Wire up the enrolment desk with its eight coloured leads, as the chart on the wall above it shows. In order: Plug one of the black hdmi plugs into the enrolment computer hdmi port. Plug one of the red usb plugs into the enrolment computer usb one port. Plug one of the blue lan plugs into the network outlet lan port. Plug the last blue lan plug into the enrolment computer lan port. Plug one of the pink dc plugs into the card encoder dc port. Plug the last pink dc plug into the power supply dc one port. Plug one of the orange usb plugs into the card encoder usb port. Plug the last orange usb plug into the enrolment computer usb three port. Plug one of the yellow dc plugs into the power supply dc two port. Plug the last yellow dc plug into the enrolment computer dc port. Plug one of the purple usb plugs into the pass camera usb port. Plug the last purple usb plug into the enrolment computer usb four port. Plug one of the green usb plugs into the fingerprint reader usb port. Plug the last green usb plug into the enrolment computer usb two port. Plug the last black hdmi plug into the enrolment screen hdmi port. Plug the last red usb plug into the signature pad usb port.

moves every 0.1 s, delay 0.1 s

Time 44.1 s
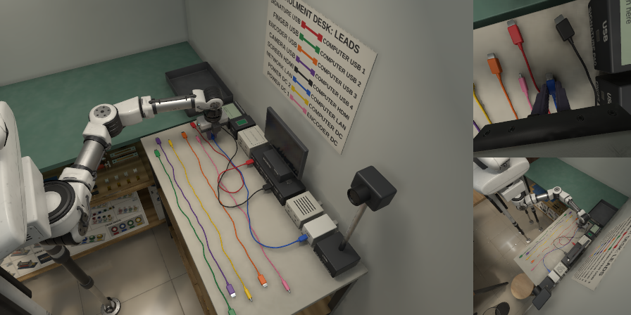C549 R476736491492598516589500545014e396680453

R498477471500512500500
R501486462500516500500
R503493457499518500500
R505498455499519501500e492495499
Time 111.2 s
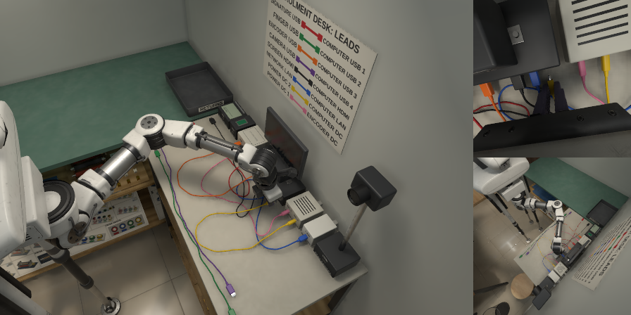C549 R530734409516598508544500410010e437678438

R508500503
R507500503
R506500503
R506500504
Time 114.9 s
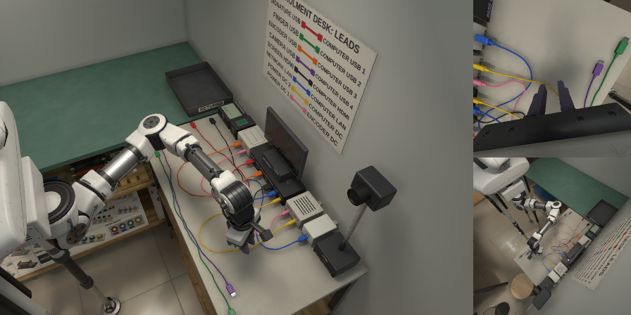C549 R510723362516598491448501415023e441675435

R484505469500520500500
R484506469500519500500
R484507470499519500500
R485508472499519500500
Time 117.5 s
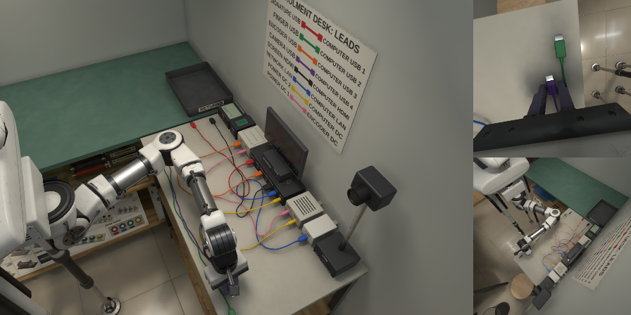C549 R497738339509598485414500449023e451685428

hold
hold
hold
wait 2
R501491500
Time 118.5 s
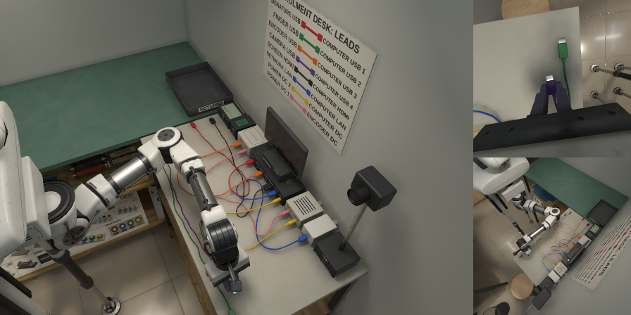C549 R500731339510598486418500443016e451680427

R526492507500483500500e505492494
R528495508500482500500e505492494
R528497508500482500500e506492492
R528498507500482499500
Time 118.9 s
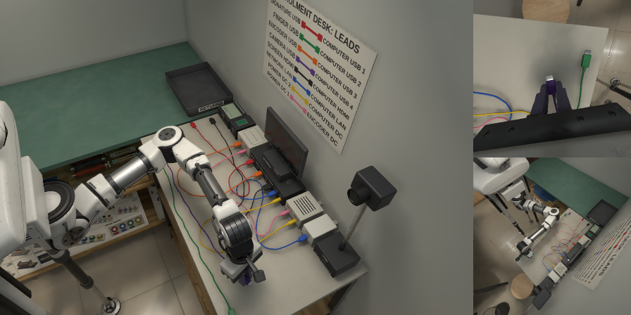C549 R509728342512599488433500426016e453677425

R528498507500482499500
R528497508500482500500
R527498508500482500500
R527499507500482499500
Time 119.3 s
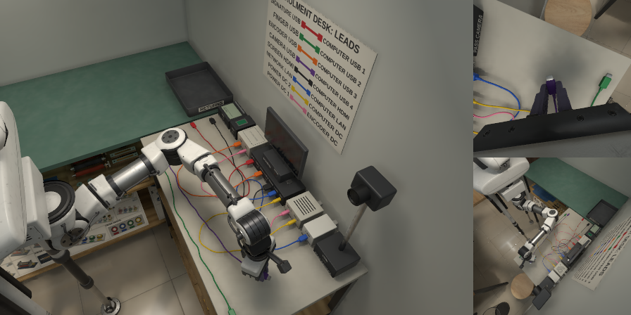C549 R521727345515599492455500411017e456676420

R528499507501482499500e509494487
R528498507501482500500e510494485
R527498507500482500500e510496485
R527499508500482500500
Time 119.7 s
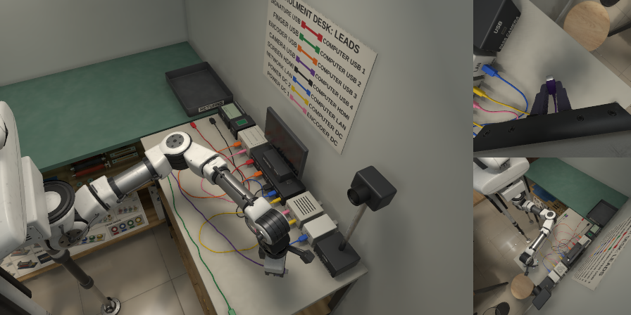C549 R533726348517599497481500402016e461674414

R528499508500482499500
R527499507500482499500
R527501507500482499500
R526505507500483499500
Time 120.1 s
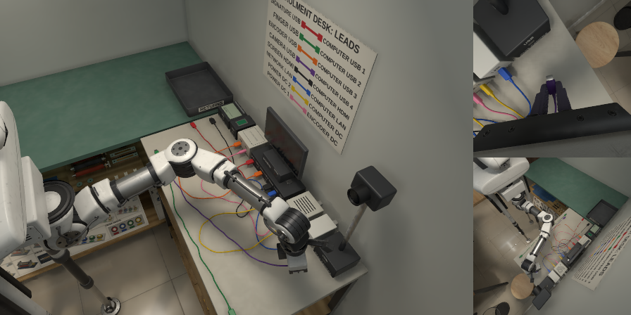C549 R547726351517599502512500401016e466675405

R524510507500483500500e509501481
R518515506500483500500e508504484
R512516505501484499500
R506513503501489499500
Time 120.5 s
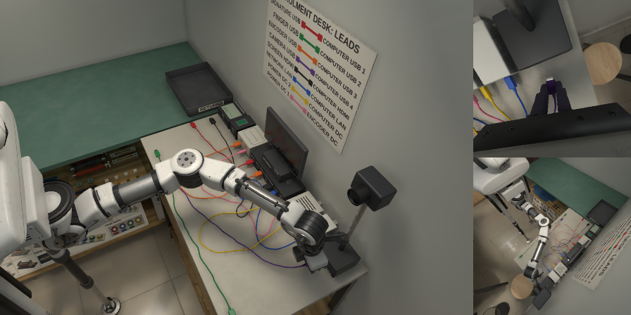C549 R556731354516599506537500407016e470677398

R503507502500494500500
hold
R500501500
hold
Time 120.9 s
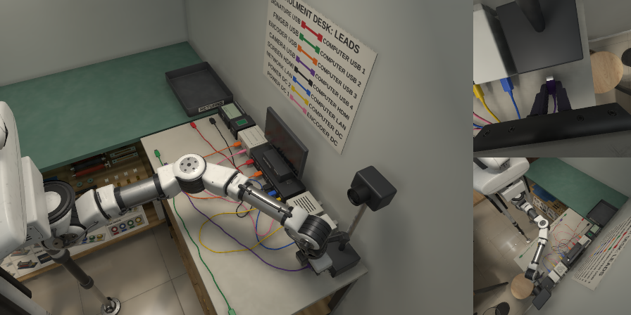C549 R557734355515599508544500410016e471678397

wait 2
R502500498500499500500
R505499497
R507500499499500501500
R507500501
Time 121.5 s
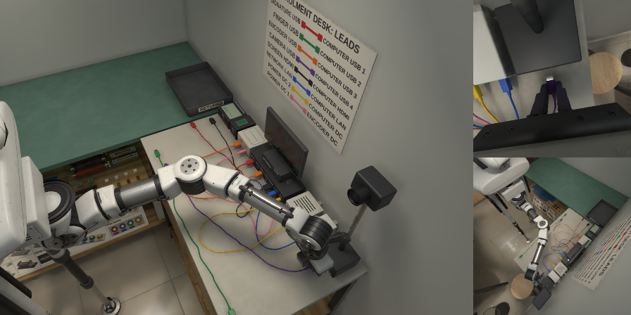C549 R558734354515599508545500411016e472678395

R507500503
R506500502
R506500503
R506500503
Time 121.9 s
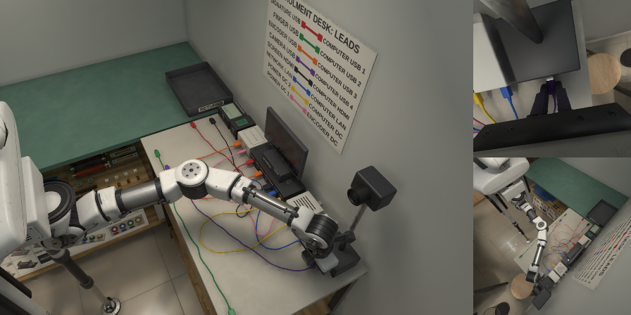C549 R561734355514599507545500411016e473679392

R507498504
R507498504
R508498504501499498500
hold
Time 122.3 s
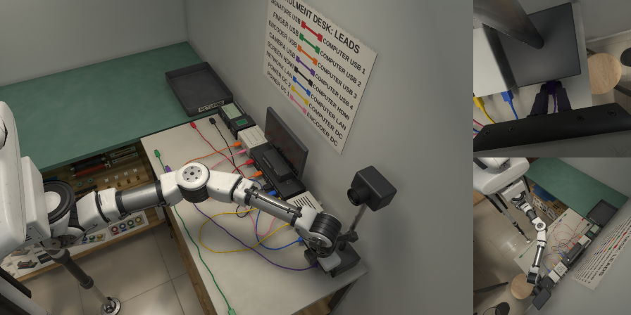C549 R562734355512599506545500410016e473680390

R503499501
R498498499
R497498499
hold
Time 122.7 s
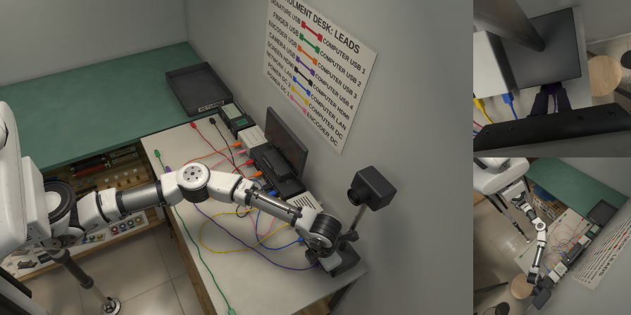C549 R563734356515599508545500411016e473680391

hold
R498498499500500501510
hold
hold
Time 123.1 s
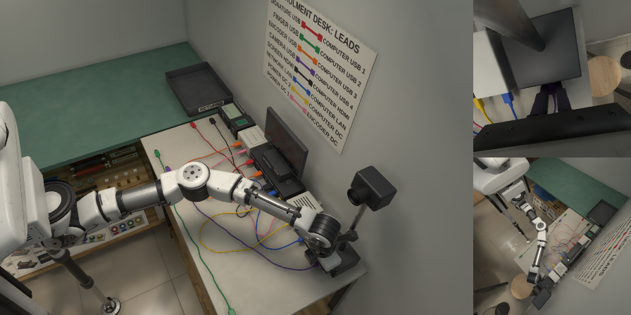C549 R563734356515599507545500411016e473680391

hold
R498499500500500500500
hold
R500499500
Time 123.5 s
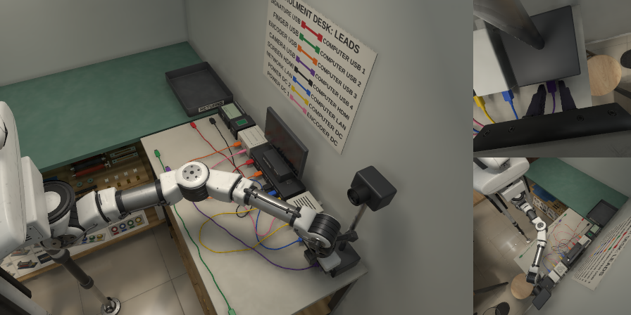C549 R562734356514599507545500411026e473679392

R496490499
R491481501500499500496e494485509
R480476509500496500500e489482522
R470477517500493500500e484484533
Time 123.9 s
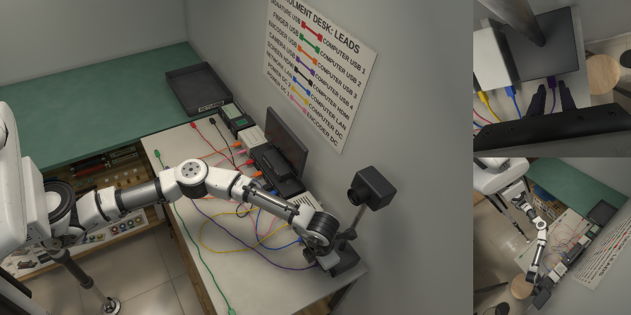C549 R561730356515599507546500411026e472677393

R464486525500489501500e476488541
R460495531499486501500e474491543
R458500534500484501500e470493543
R458500535500484501500e468493540
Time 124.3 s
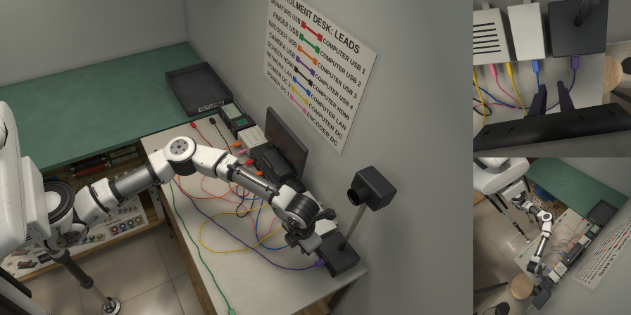C549 R546723366514599510559500419022e463671410

R458501534500484501500
R458501534500484501500
R457500533500484501500
R457500533499485501500e461493530
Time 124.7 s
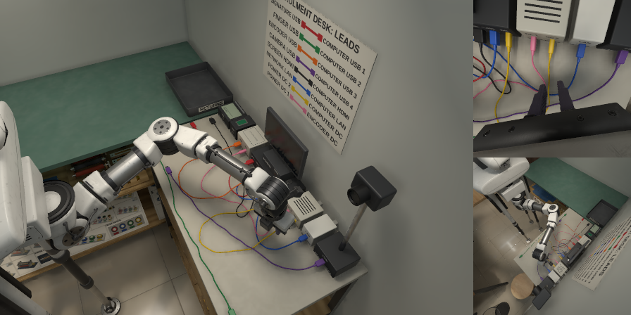C549 R526723383511599513578500437022e445668430

R457500533499485501500
R456500532500484501500
R456501531500484501500
R456501532500484501500e456496520
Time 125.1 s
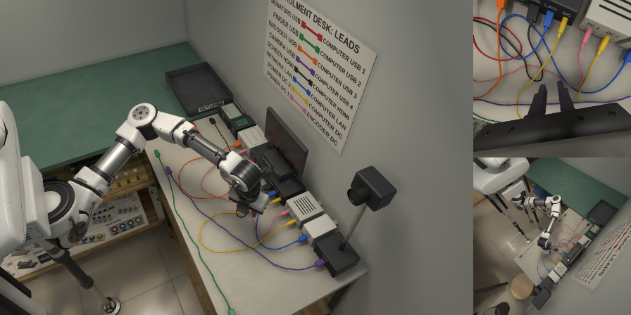C549 R510723395508599515589500454022e432666439

R457500532500484500500e454495517
R457500531500484500500e453497515
R456500531500484501500e453498512
R456500531500485501500e452498509
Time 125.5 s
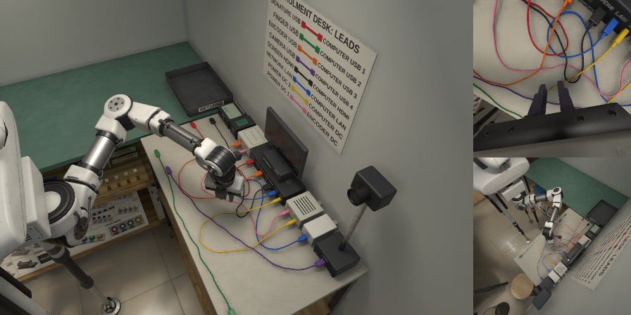C549 R491723409505599516597499476022e412665447

R457501531500485501500e451500507
R457502531500484501500e450500504
R457503531500484500500e449501501
R457504531500485500500e450502498
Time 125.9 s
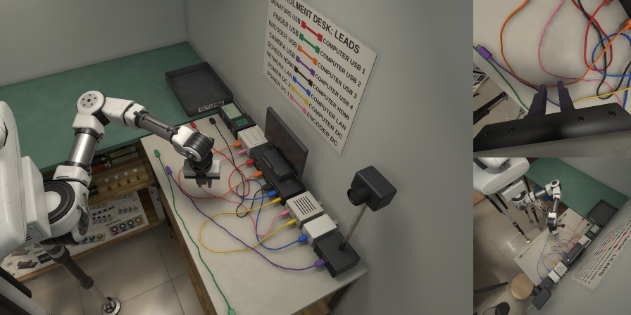C549 R473724422500599517600500499022e390665450

R457506531500485501500e453502495
R457508531500485501500
R459507529500484500500
R462506527501484500500
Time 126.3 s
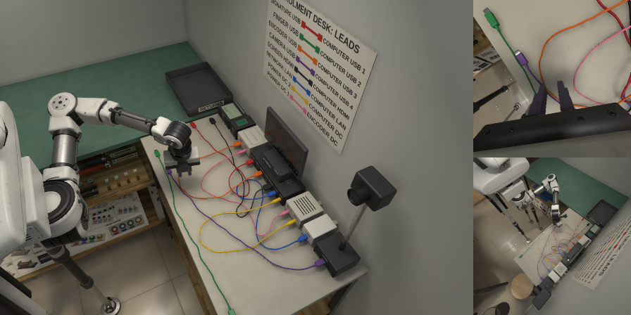C549 R452727438496599516597500525022e364667448

R469505522501485501500
R478504515500487501500e481500493
R487503509500491500500e489498495
R493501505500495500500
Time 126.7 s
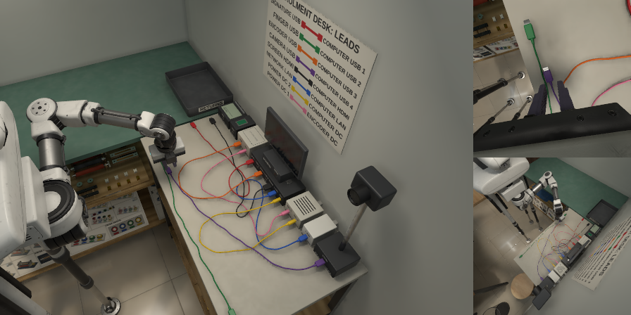C549 R441728446493599516590500543022e355668445

R497500502
R499500501
hold
hold
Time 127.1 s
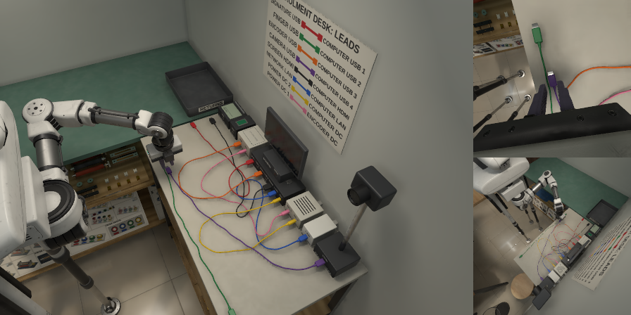C549 R439729447492599515588500547022e353668444

hold
R501508501500498500500
R501515502
R500518502500498501500
R500518501
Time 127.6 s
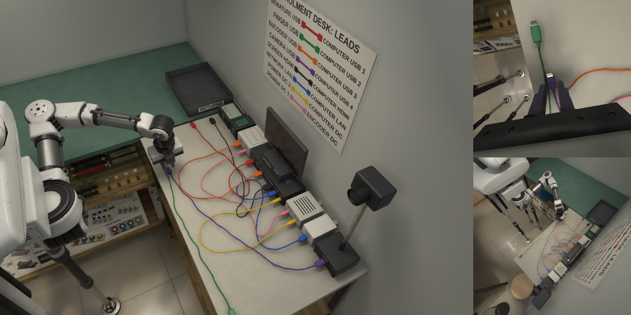C549 R439733447491599515587500549022e354670445

R500513500
R500508500
hold
R500501500
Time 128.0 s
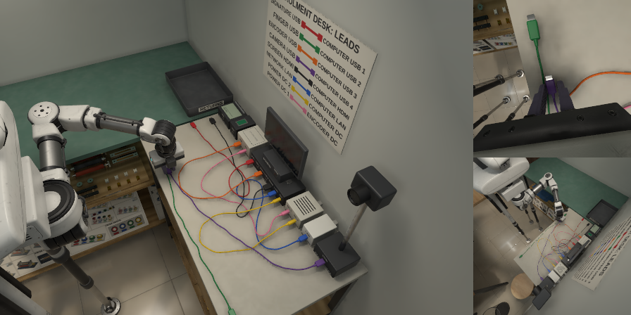C549 R439738448491598515587501550022e354672446

hold
R500501500500500500478
hold
hold
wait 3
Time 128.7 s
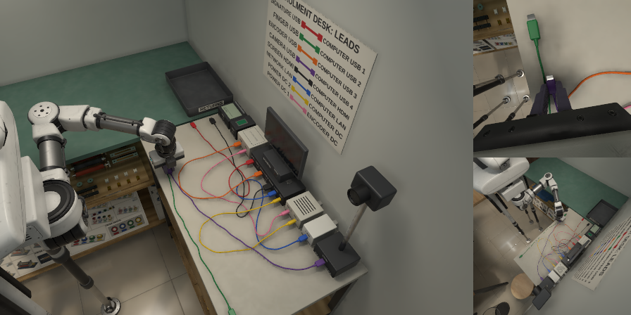C549 R439738448491598515587501550016e354672446

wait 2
R501491500500501499500
R505480499500503499500e502488498
R513476497500507500500
R523478496500513500500
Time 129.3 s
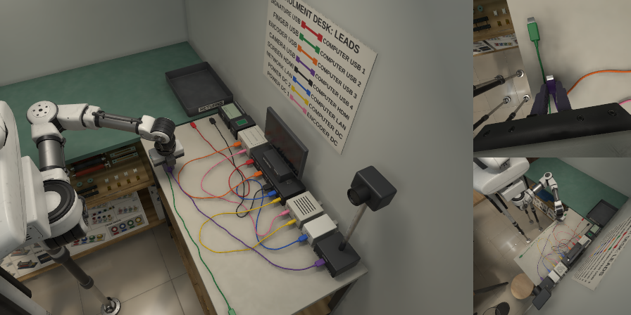C549 R440734447492599515588500548016e354670445

R531486495500517500500
R535494494501519500500
R537497493501519500500
R537498493500520500500e532499507
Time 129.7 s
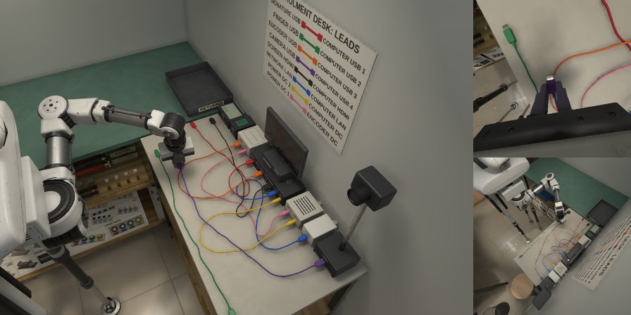C549 R452727445495598517596500526016e365668448

R536498492500520500500
R536498492500519500500
R537498493500519499500
R537499493500520499500
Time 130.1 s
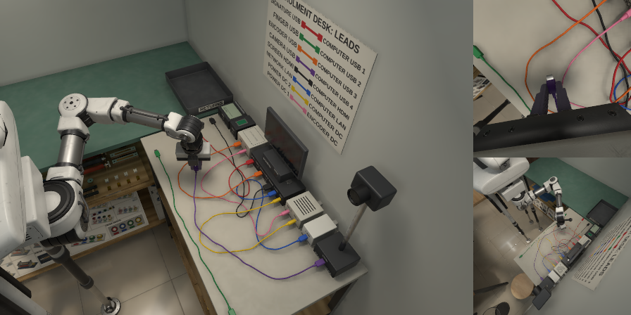C549 R468726442499598518600501497016e380668451

R536498493500520500500e530502501
R536498493500519500500e531500499
R536499492500519499500e530500498
R537499492501520499500e530503498
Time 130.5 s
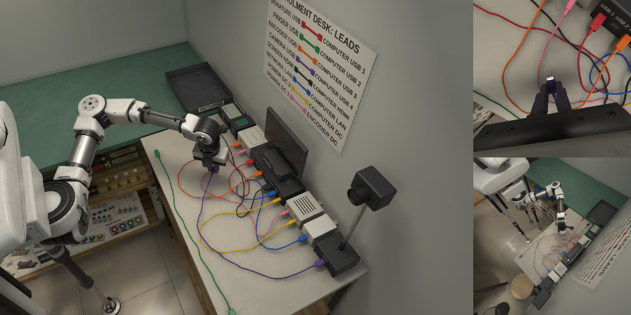C549 R485726438505599516594501465016e396670451

R537499492501520500500e531505497
R536500492500519500500e530506496
R536500492500519499500e528505495
R536500492500520499500e528505494
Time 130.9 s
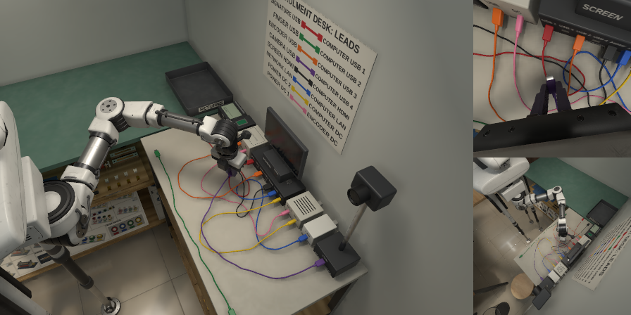C549 R499725435509599515581501442016e407671450

R535504493500520500500e528506493
R533509495500519500500
R524514498501518499500
R515517500501517499500
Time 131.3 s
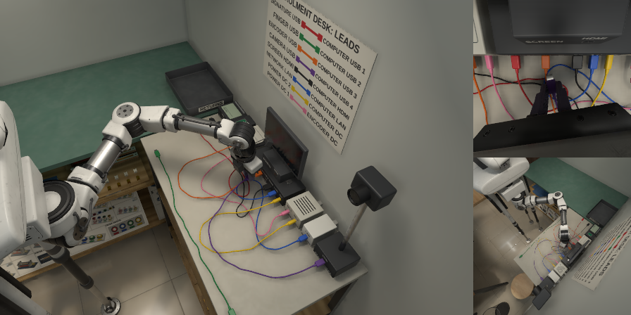C549 R514727432513599511561501421016e419674447

R508513501500512500500
R503507500500507500500
R500503500
hold
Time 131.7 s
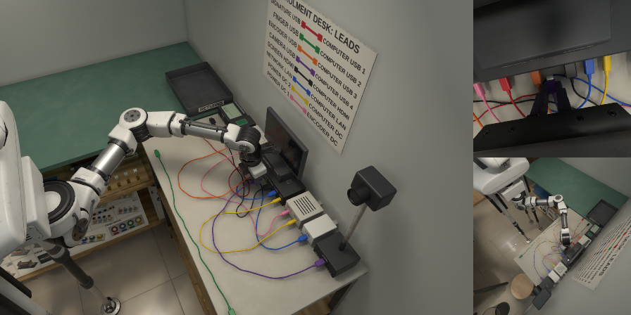C549 R519733432515598509545501411016e422679446

R500501501
hold
R500500500
hold
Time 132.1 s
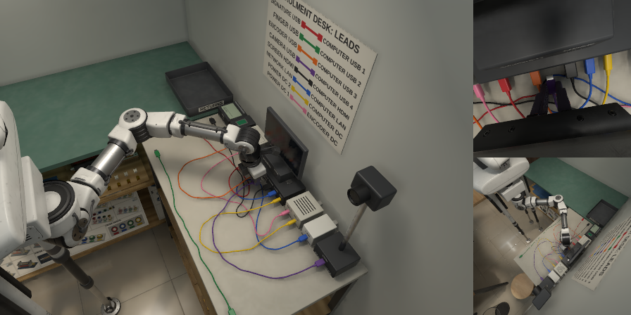C549 R519733432515598509545501411016e421679446

hold
R503499499
R506499497
R508500499
R508500501499500501500
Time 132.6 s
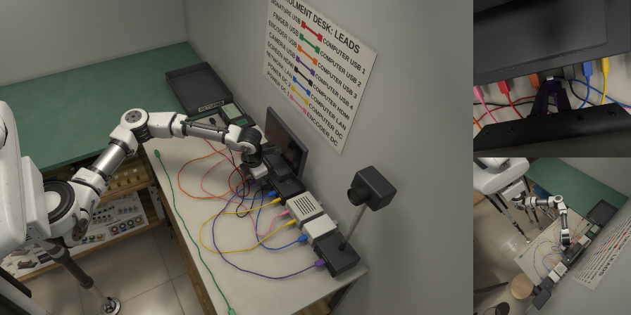C549 R521733431515598509545501411016e424679446

R507500503
R506500503500500500500
R505500503
R506500503e503497498
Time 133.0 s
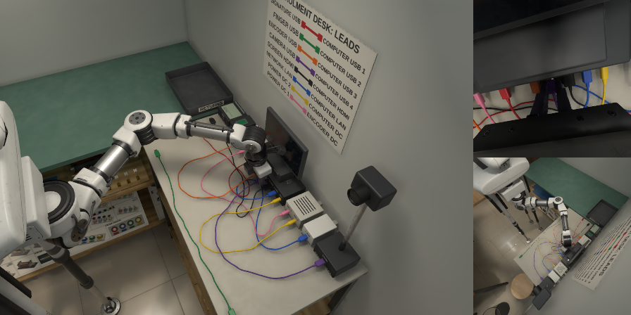C549 R523733432514599508545501411016e426679445

R507500504
R508500504
R508500504
hold
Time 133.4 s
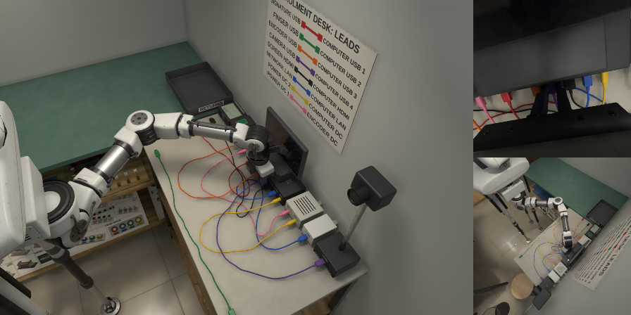C549 R525733433513599507545501411016e428679443

R502500501
R499500500
hold
hold
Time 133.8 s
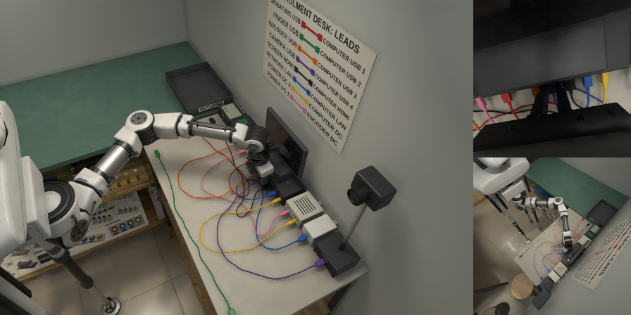C549 R525733433515599508545501411016e427679444

R499499499
hold
R499499499500500500510
R499499499500500500506
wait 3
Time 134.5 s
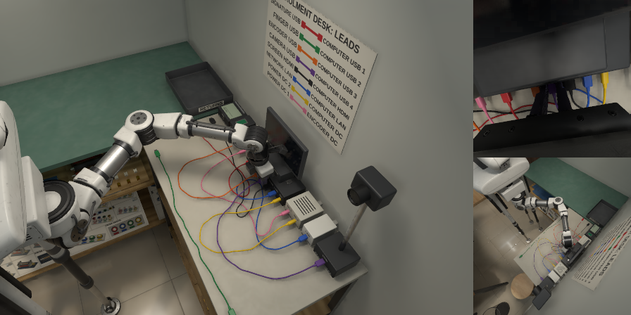C549 R525733433515599508545501411022e427679444

hold
R497496500
R493486500
R484479502500497500505
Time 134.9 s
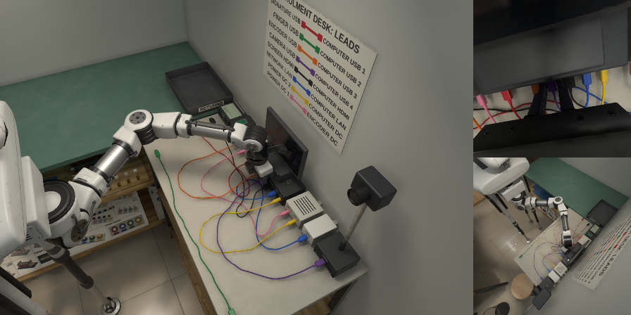C549 R524732433515599508545501411022e426679444

R473478506500493500500e475486508
R465484512500488500500e467488510
R460492516499484500500e464491510
R458498518499482501500
